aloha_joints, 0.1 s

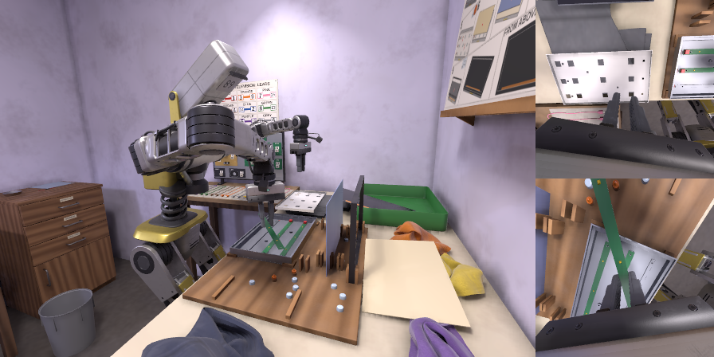R joints 105 30 -108 125 -87 75 -26, 324 -81 111, 2 -1 -100, -88 -48 -1, 15. L joints 130 78 -119 115 101 -96 15, 359 360 203, 0 0 -100, -36 -93 0, 18. Torso joints 361. Base. Camera 550 -805 401, -28 94 -20, 96 28 -4
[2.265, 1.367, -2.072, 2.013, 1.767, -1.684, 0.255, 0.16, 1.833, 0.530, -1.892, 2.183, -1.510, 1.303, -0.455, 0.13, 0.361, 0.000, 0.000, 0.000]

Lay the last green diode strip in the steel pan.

[2.265, 1.367, -2.072, 2.012, 1.769, -1.684, 0.255, 0.16, 1.814, 0.351, -1.865, 2.129, -1.502, 1.284, -0.163, 0.00, 0.361, 0.000, 0.000, 0.000]
